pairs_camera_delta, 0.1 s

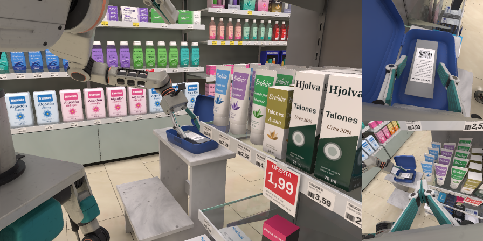R -23 -205 494, 48 34 80, 81 16 -56, 0. L 44 45 1039, 50 81 -31, -81 30 -51, 79. Camera 494, 0 -96 -27

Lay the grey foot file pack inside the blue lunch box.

R: position x=+0 y=+0 z=+0 | L: position x=-11 y=-43 z=-7 rotation rx=+0.0 ry=+0.1 rz=+0.0
